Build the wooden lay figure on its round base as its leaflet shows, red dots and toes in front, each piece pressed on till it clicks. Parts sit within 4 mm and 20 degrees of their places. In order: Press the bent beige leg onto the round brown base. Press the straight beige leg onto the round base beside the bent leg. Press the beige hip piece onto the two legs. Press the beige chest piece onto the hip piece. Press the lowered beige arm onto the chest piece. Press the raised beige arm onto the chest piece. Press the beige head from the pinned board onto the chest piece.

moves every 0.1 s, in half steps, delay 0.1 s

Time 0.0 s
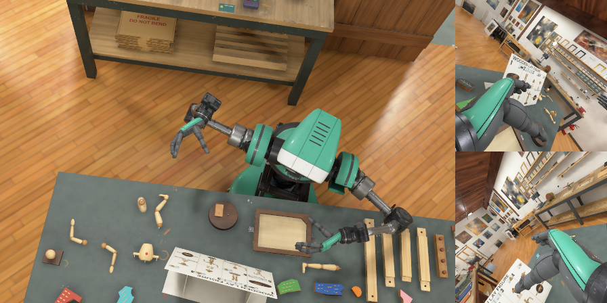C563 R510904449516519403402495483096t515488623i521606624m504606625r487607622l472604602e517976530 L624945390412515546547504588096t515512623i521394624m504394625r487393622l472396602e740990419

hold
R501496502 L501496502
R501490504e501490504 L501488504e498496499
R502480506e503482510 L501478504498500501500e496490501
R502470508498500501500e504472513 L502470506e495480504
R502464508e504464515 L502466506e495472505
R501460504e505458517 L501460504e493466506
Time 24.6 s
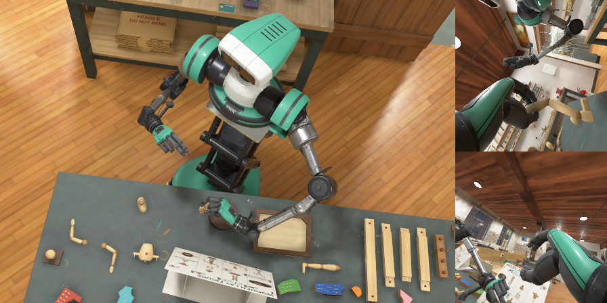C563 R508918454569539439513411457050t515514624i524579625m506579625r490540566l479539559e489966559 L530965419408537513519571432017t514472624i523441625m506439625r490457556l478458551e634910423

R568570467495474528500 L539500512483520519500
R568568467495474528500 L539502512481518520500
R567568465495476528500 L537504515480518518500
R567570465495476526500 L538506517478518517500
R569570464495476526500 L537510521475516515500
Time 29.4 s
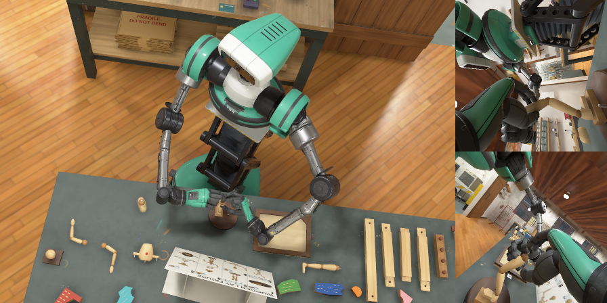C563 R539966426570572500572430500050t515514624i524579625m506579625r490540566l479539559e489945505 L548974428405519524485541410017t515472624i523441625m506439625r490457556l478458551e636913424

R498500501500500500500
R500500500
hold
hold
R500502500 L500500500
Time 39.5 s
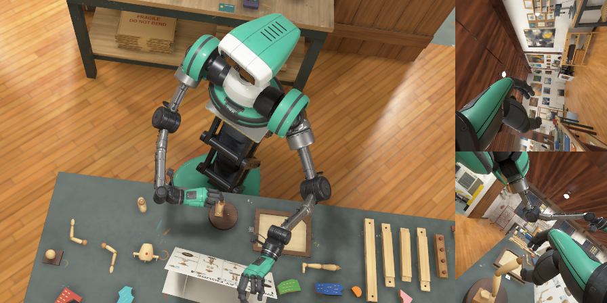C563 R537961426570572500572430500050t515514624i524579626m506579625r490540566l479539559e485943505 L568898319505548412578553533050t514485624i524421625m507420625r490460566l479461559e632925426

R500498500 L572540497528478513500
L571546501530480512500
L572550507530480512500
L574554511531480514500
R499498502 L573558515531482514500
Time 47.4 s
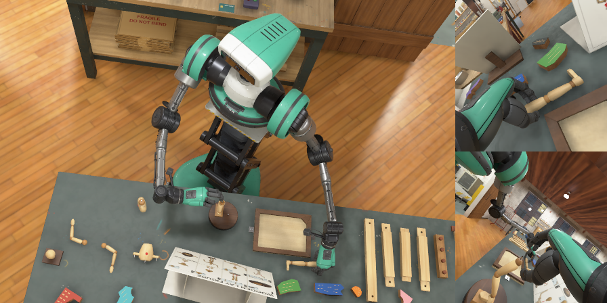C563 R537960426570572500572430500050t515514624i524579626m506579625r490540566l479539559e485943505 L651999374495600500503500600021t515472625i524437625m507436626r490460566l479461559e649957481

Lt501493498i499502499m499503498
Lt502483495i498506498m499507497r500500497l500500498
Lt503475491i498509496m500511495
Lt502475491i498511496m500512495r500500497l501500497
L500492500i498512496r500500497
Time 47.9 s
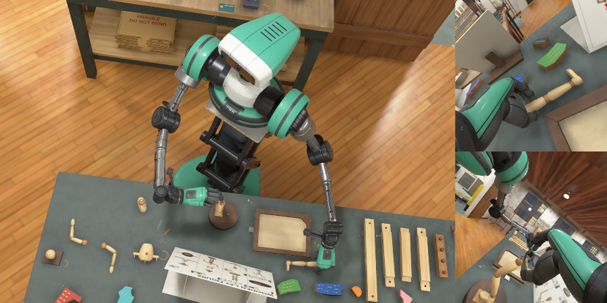C563 R537960426570572500572430500050t515514624i524579626m506579625r490540566l479539559e485943505 L651999374495600500503500600018t515470624i524437625m506436625r490460564l478461558e649957481

L500486500t502477492r500500497l501499498
L500478500r500500497l500500498
L500472500r500500497l500500498
L498468501
L500470500t502477492r500499497l500499498
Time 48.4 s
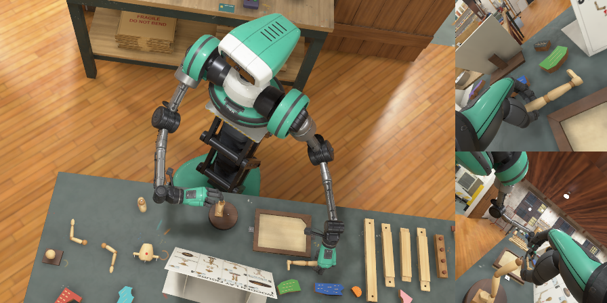C563 R537960426570572500572430500050t515514624i524579626m506579625r490540566l479539559e485943505 L651999374495600500503500600018t515470624i523438625m506436625r490460559l479460554e651957481

L500480500
hold
Lr499499499l500499498
hold
L498498501498502499500
R501498502500502500500 L490490501491504496500t501477492r500498499
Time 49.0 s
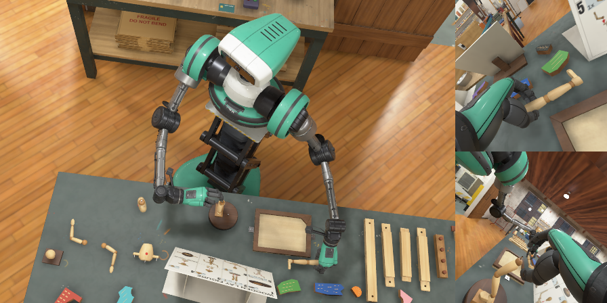C563 R537960426570572500572430500050t515514624i524579626m506579625r490540566l479539559e485943505 L651999374495600500503500600018t515470624i523438625m506436625r490459557l478459551e651956482

R501498504501504502500 L482482503483506492500
R502498506499508502500 L472474506475510486500
R502496508499508502500 L465468510469512484500
R504494507499508502500 L461468511467514484500
R504496507499510502500 L461468511467514486500
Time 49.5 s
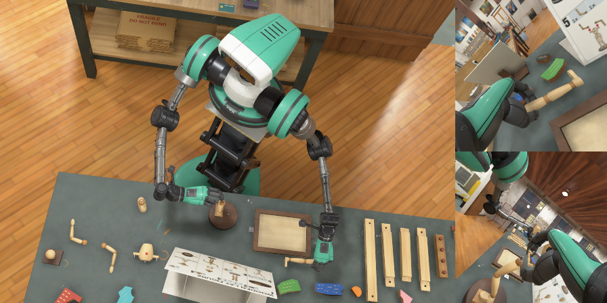C563 R537959427568573496573432496050t515514624i524579626m506579625r490540566l479539559e483945509 L645993374505598480512519597018t514470624i523438625m506436625r490457556l478459551e648959492

R504496507499510502500 L460470513469516486500
R504496507499510502500 L459472516469516486500
R504496507499508502500 L459472518468518488500
R504496507499508504500 L458472520468518488500
R504494507499510504500 L456474522468518488500
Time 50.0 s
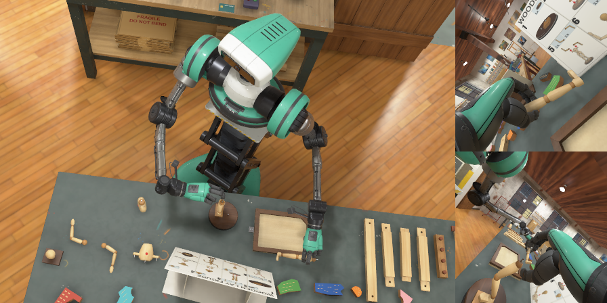C563 R538958429566575490574434491050t515514624i524579626m506579625r490540566l479539559e480948514 L635985377513587452530543585018t514470624i523438625m506436625r490457556l478459551e646959505

R504496507501510502500e485504521 L456476522470520488500
R504496507501510502500 L457478524470522490500
R506496507499508502500 L456478527470522490500
R504496507499508502500 L454480527471522492500
R504496507499508502500 L454480527471524492500
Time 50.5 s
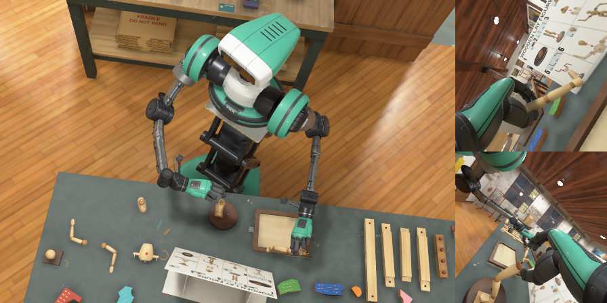C563 R539957430562577484575436485050t515514624i524579626m506579625r490540566l479539559e477950519 L623978382511568428550559563018t514470624i523438625m506436625r490457556l478459551e650953514

R504496505499510502500 L456482529473526491500
R504496505499510504500 L457482531473526491500
R504496507499510504500 L455482531473526491500
R504496507499510502500 L455484531473526491500
R506496507499508502500 L455486531475528492500
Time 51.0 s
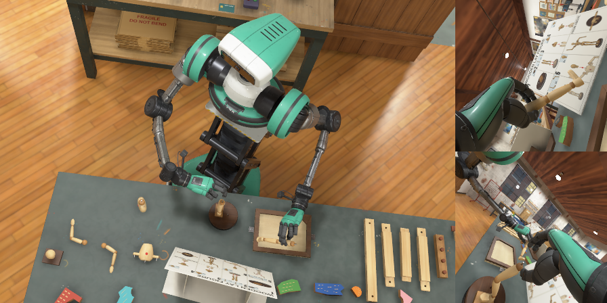C563 R540956432558578478576438479050t515514624i524579626m506579625r490540566l479539559e475951524 L610972389497547412567566534018t514470624i523438625m506436625r490457556l478459551e659943514

R504496507499508502500 L455486531475528492500
R504496507499510502500 L455488531477530492500
R504496507499510502500 L457490531477530492500
R504498505501508504500 L457490531477530492500
R505496505501508504500 L459490530477530492500
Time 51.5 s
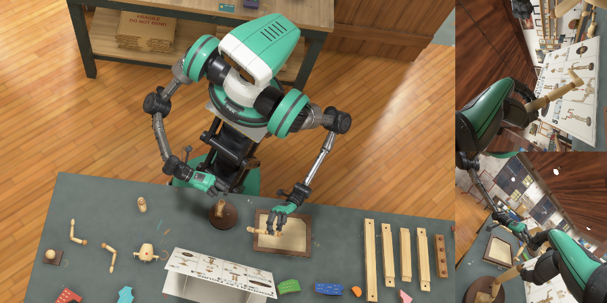C563 R541955433554579473575440473050t515514624i524579626m506579625r490540566l479539559e474952527 L597968397476528407577564500018t514470624i523438625m506436625r490457556l478459551e666937508

R506496507499510502500 L459492530477530492500
R504496507499510502500 L460494530479532491500
R504496507499508502500 L460494530479532491500
R504496505499508504500 L462494529479532491500
R504498505499510504500 L462496527481532491500e516482444
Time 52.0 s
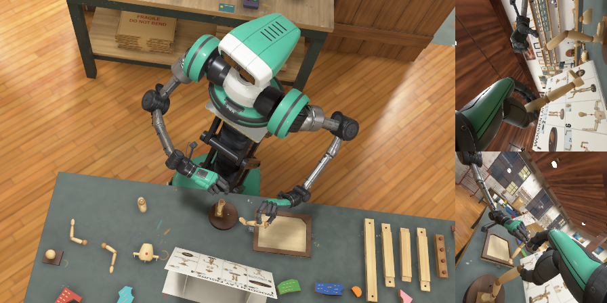C563 R542954434550581468574442468050t515514624i524579626m506579625r490540566l479539559e472952531 L585966406452513413577555466018t514470624i523438625m506436625r490457556l478459551e671933498

R504498507499510502500 L464498527481534491500
R506498507499510502500 L465498524481534493500
R506496507499508504500 L465498524483534492500
R504494507499508504500 L467500524483534490500
R504496505499510502500 L469502523483534490500
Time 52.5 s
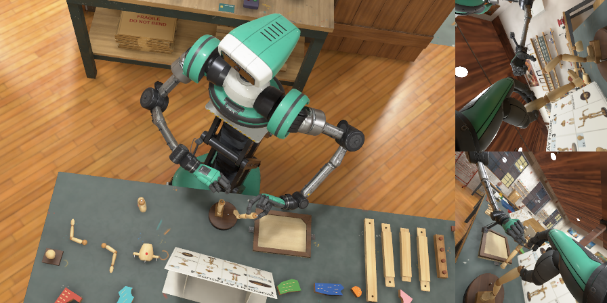C563 R543954436544582463573444462050t515514624i524579626m506579625r490540566l479539559e470952533 L575965413429504430565541436018t514470624i523438625m506436625r490457556l478459551e673928482

R504496505501510502500 L470502521483534490500
R504496507501508502500 L472504518483534490500
R504496507499508502500 L472504518483534490500
R506498507499510504500 L473506516483534490500
R505498505499510504500 L475506515483534492500
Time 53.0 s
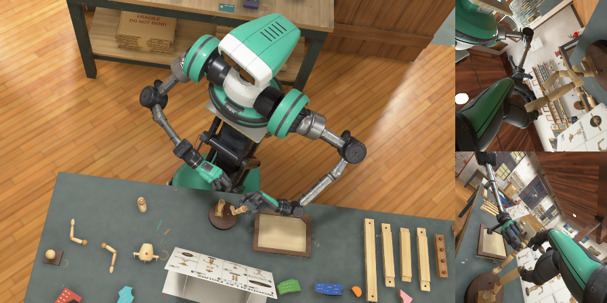C563 R544953437539583459571445456050t515514624i524579626m506579625r490540566l479539559e470953536 L566966419411502454545524414018t514470624i523438625m506436625r490457556l478459551e671925466

R504496505499508502500 L480506512485532492500
L488504508492520494500e487484460
R501498502 L495502504497508497500
hold
hold
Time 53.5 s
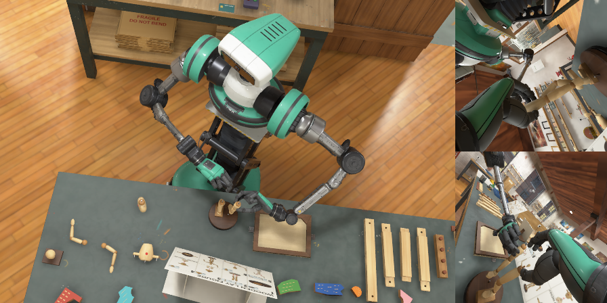C563 R545952438535583457570446453050t515514624i524579626m506579625r490540566l479539559e470953537 L562967422404503471529514405018t514470624i523438625m506436625r490457556l478459551e668922458

R502498501501504502500 L493502504493512496500
R503496503499506502500 L485508506487526491500
R504496505499508502500 L483510505485534490500
R504498505499508502500 L485510504485534490500
R504498505501506502500 L487510506487528491500
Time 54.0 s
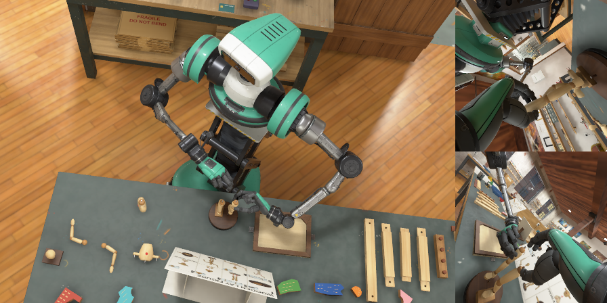C563 R545952439532583455569447450050t515514624i524579626m506579625r490540566l479539559e471954538 L559969424401506489512504401018t514470624i523438625m506436625r490457556l478459551e663924451

R503498503501504502500 L491508505492518494500
L496504501495510497500
hold
L500498500499500498500
hold
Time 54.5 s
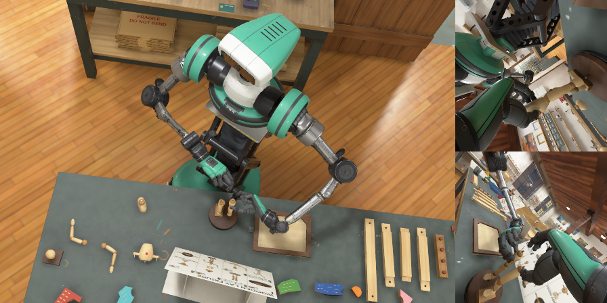C563 R546952439530584455568448448050t515514624i524579626m506579625r490540566l479539559e471954538 L558971425400510500500498400018t514470624i523438625m506436625r490457556l478459551e661927449

hold
L498502499502498501500
L498506499505496503500
L498508499505494505500
L498508499505494503500
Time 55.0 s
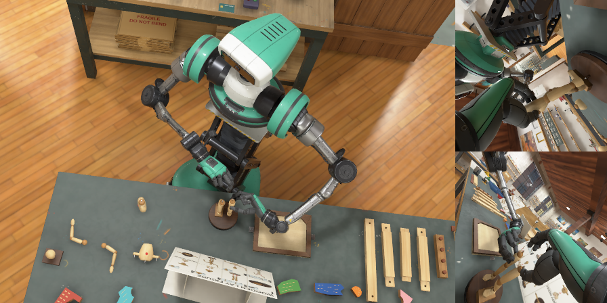C563 R546952439530584455568448448050t515514624i524579626m506579625r490540566l479539559e471954538 L558971425400509498502501400018t514470624i523438625m506436625r490457556l478459551e660928450

L498506499
hold
hold
hold
L499500498
L501502498502502501500
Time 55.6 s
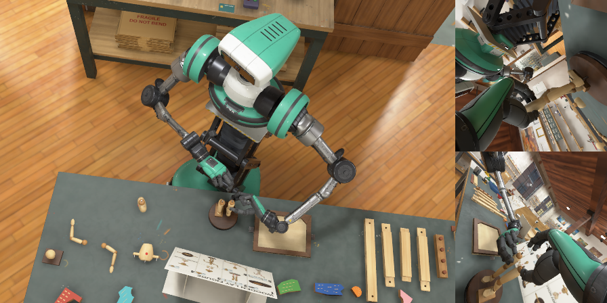C563 R546952439530584455568448448050t515514624i524579626m506579625r490540566l479539559e471954538 L557973424400508496504502400018t514470624i523438625m506436625r490457556l478459551e660929450

L501502498
L501502498502502501500
L500502500
L500504500
L500504500
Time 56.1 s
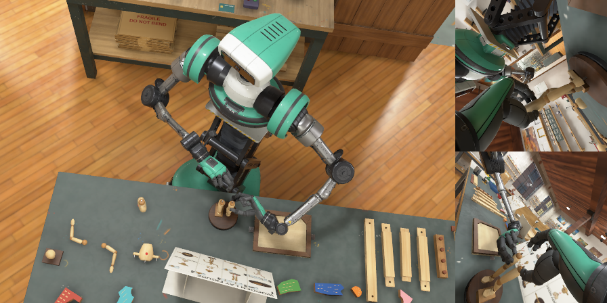C563 R546952439530584455568448448050t515514624i524579626m506579625r490540566l479539559e471954538 L557974424400507498503504400018t514470624i523438625m506436625r490457556l478459551e659931450

L500504500
L500504500
hold
hold
hold
R508508492505508496500 L501502502
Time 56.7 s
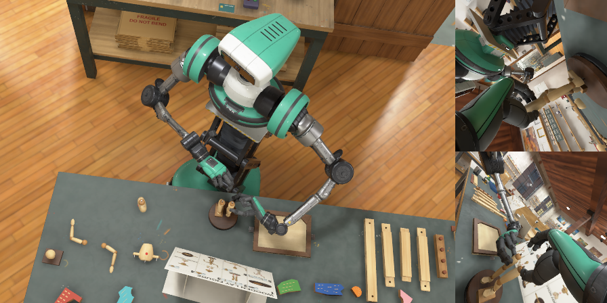C563 R546952439530584455568448448050t515514624i524579626m506579625r490540566l479539559e471954538 L557974424400507498503504400018t514470624i523438625m506436625r490457556l478459551e659932451

R517518479510516493500
R526536468514524490500 L501504502500498500500t503478493i499512496m499513495
R528548465516526489500 L500506500
R522552473514520492500
R510546485507512496500 L500502500
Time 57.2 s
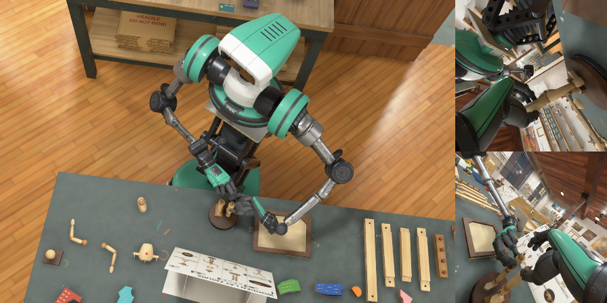C563 R551961432529587460553450432050t515514624i524579626m506579625r490540566l479539559e482960535 L558976424400507497503504400018t515471624i524439625m506437625r490457556l478459551e659932451

R503530495501506498500
L498500501499500498500
hold
hold
hold
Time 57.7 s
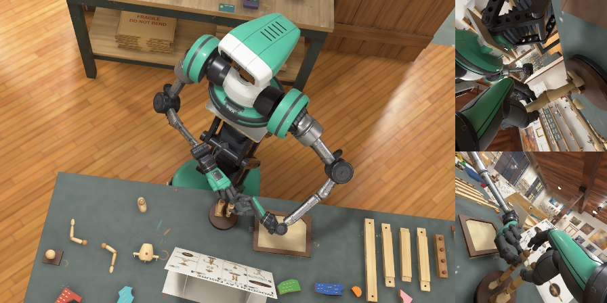C563 R552965432529587459551450430050t515514624i524579626m506579625r490540566l479539559e484962536 L557976424400508497503504400018t515471624i524439625m506437625r490457556l478459551e659932451

R500502500 L500500500
R500504500
R500506500 L501502502
R500506500
R500506500 L500502500
R500504500
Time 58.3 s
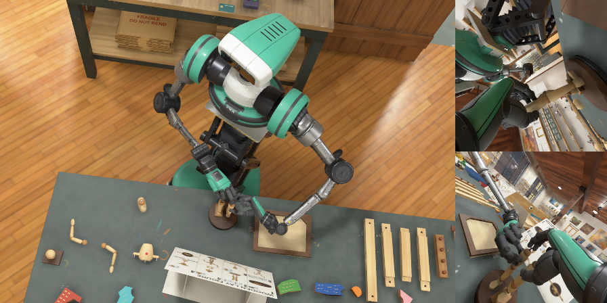C563 R552966432529587459551450430051t515514624i524579626m506579625r490540566l479539559e484962536 L557976424400508497503504400018t514471624i524439625m506437625r490457556l478459551e659932451

R500506500
R500506500
R500506500
R500506500m501500500
R500506500
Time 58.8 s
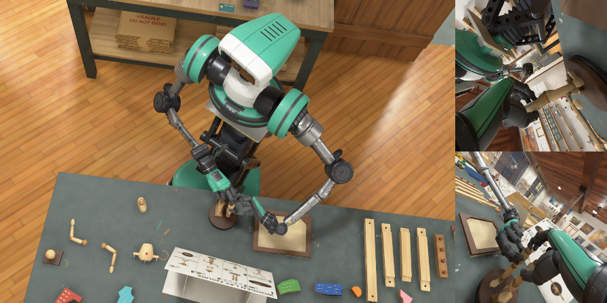C563 R552968432529587459551450430051t515514624i524579626m506580625r490540566l479539559e484962537 L557976424400508497503504400018t514471624i524439625m506437625r490457556l478459551e659932451

R500506500
R502508499
R502510499
R500512500
R500514500m500498501
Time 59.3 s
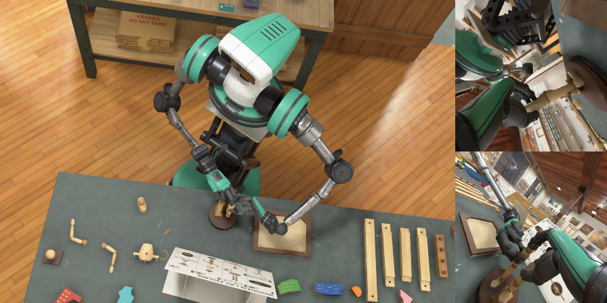C563 R552968432530586458550449430052t515514624i524580626m506581625r490540566l479539559e484962538 L558976424400508497503504400018t514471624i524439625m506437625r490457556l478459551e659932451

R500514500i500499500
R500516500 Lt503476492i498510496m499511496
R499518498m501497501
R501520498m501496501
R500522500i500498499
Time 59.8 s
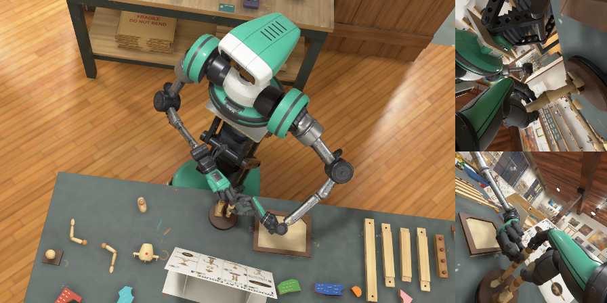C563 R552969432530585457550448431052t515514624i524580626m507581625r490540566l479539559e484962538 L558976424400508497504503400018t514471624i524439625m505437625r490457556l478459551e659932451

R500524500
R501526498m500495501
R499500498500500500500m500494501 L499500498
Rm500494501
Rm500494501
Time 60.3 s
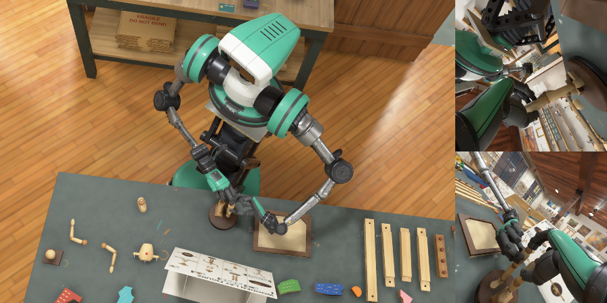C563 R552968432531584456549446432050t515514624i524578625m507579626r490540566l479539559e484963539 L558976424400508497503504400018t514470624i524439625m505437626r490457556l478459551e659932451

Ri500501501m500496500
Ri500502501
hold
Rm500497499 Lt502484495i499508497m500508496
Lt501495499i500502499m500503499
Lt500501500i500499500m500499500
Lt500502500i500499500m500499500
Lt500502500i500499500m500499500
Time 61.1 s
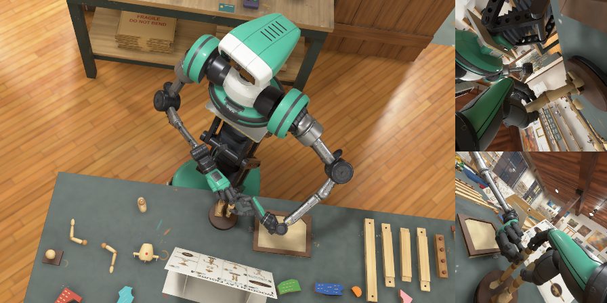C563 R552968432531584456550447432050t515514624i524579626m507579625r490540566l479539559e484962539 L558976424400508497503504400021t514472624i524436625m505434626r490457556l478459551e659932451

Lt500502500i500498500m500498500
Rm499498500 Lt500506500i500494500m500494500r500501502l500501501
Lt501510500i500488500m500488499r500502504l500501503
Ri499501500 Li500490500m501491499r500503505l501502506
Rm500499500 Lr500501506
Lm501500500l500500502
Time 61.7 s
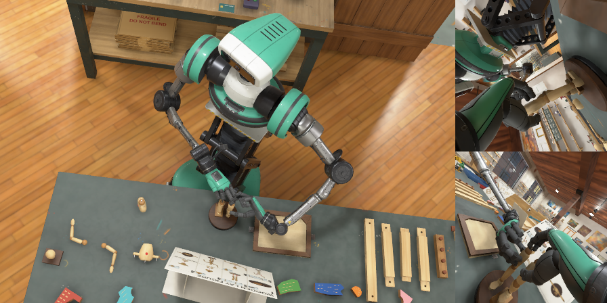C563 R552968432531584456550447432050t515514624i523579626m506578625r490540566l479539559e484962539 L558976424400508497503504400043t515482624i524425625m506423625r490460560l478460555e659932451

Lr500500504l500500502
Ri501500500 Lr500500502
Rm500499500 Lr500500502l501501503
R498500499 Ll500500502
R498488501
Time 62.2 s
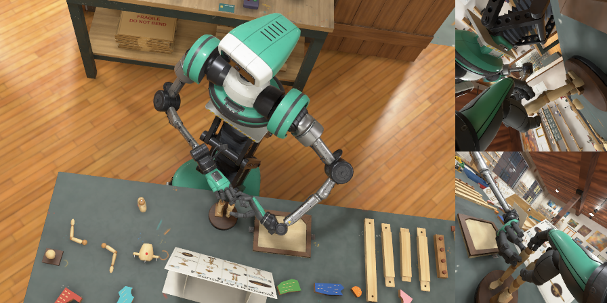C563 R552968432531585457550447432050t515514624i524580626m506579625r490540566l479539559e484962539 L558976424400508497503504400044t515483624i524424625m507424625r490460566l479461559e659932451

R496472501 Ll500500501
R497454503i499500500m500501500
R497452505
R499468504
hold
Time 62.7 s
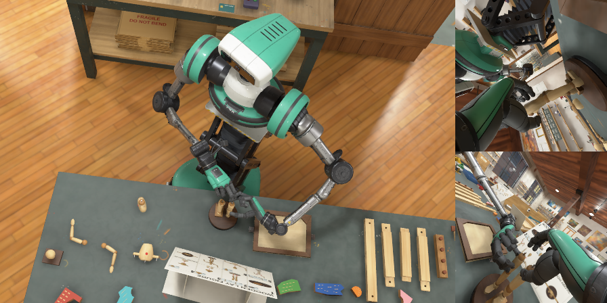C563 R551960432530585457550447431051t515514624i523580626m506579625r490540566l479539559e483961536 L558976424400508497503504400044t515483624i524424625m507424625r490459566l478461560e659932451

R500498500
hold
L506500500
R498496501 L525498501
R499490502 L550496501
R499486502 L569490502500498500500
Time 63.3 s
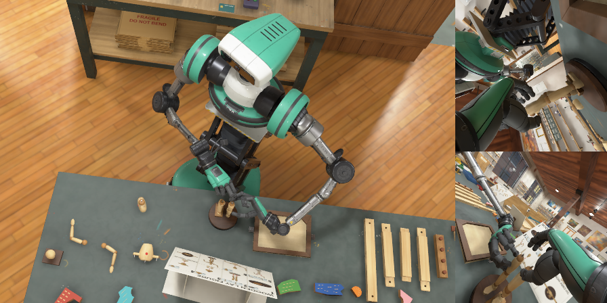C563 R551958433530585457550447431051t515514624i523580626m506579625r490540566l479539559e483961536 L563976424400508497503504400044t515483624i524424625m507424625r490459566l478461560e661929451

R499486502 L570484497
R499488502 L533480493502498501500
R499492502 L497478490505498503500
L485484492
hold
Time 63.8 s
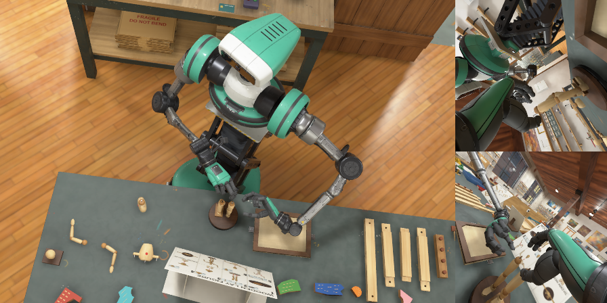C563 R550956433530585457550447431051t515514624i523580626m506579625r490540566l479539559e482961536 L570971422400507495505506400044t515483624i524424625m507424625r490459566l478461560e664920451

hold
hold
hold
hold
B500499502
B500497509
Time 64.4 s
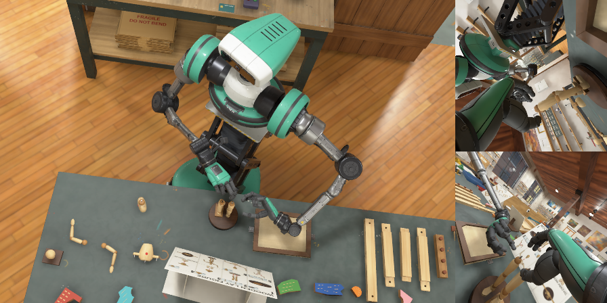C563 R551956433530585457550447431051t515514624i523580626m506579625r490540566l479539559e482961535 L570971422400507495505506400044t515483624i524424625m507424625r490459566l478461560e664921451

B500493519
B500489529
B500486538
B501483546
B501480554
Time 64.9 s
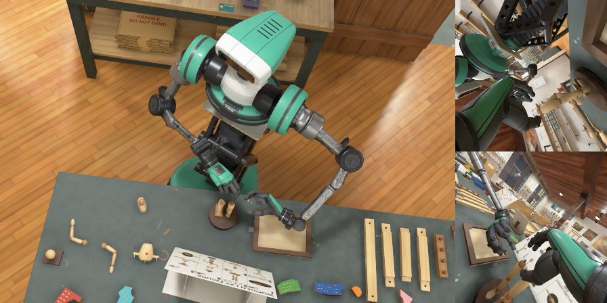C563 R555956435534585460556447436051t515514624i523580626m506579625r490540566l479539559e476961529 L576971426401507486515506401044t515483624i524424625m507424625r490459566l478461560e667921466

L498500501 B501478562
B501476569
B502473574
B502472578
B502471582
